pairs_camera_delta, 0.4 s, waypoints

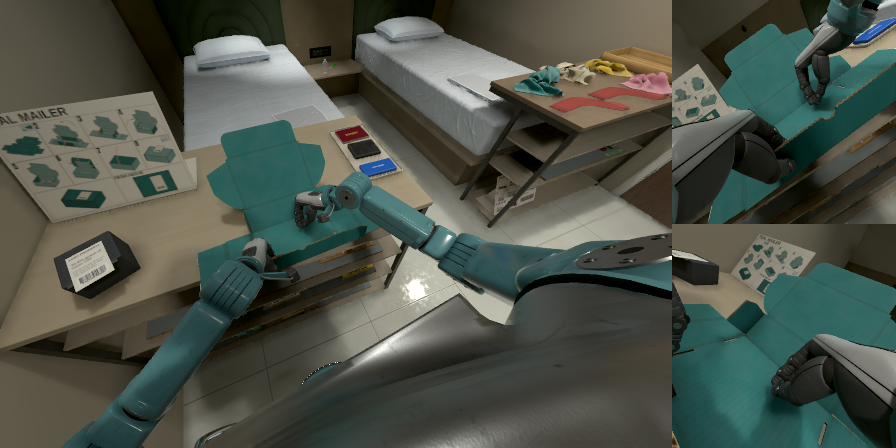R -102 -2 665, -31 70 65, -69 -63 34, 0, tips 15 41 124, 21 51 125, 4 49 125. L -159 104 567, 14 47 87, 39 78 -49, 2, tips 15 -41 123, 21 -60 124, 4 -56 124. Base. Head -27 53. Camera 562, 0 -60 -80

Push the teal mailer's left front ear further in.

R: position x=+0 y=+9 z=+12 rotation rx=+0.0 ry=+0.1 rz=+0.0 thumb thumb_x=+1 thumb_y=+3 thumb_z=-1 index index_x=-1 index_y=-3 index_z=-1 middle middle_x=+0 middle_y=+0 middle_z=+0 | L: position x=+0 y=+0 z=+0 rotation rx=-0.1 ry=-0.1 rz=-0.1 grip=-2 thumb thumb_x=+2 thumb_y=-20 thumb_z=-9 index index_x=+0 index_y=+4 index_z=-1 middle middle_x=+1 middle_y=+13 middle_z=-7 | base forward=+0 left=+0 turn_left=+0.0
